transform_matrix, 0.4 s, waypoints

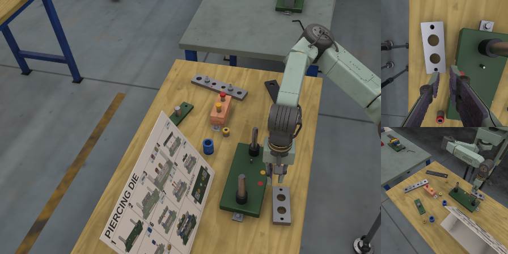R 555 174 93, 0 2 -100, 99 12 0, 18. Base. Camera 520 863 1048, 26 -63 -73, -95 -30 -8
matrix: -0.120 0.993 -0.001 0.555 0.993 0.120 0.016 0.174 0.016 0.001 -1.000 0.093; gripper: 0.018
base: 0.000 0.000 0.000

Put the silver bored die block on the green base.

matrix: -0.167 0.986 0.006 0.528 0.986 0.167 0.008 0.206 0.007 0.007 -1.000 0.066; gripper: 0.066
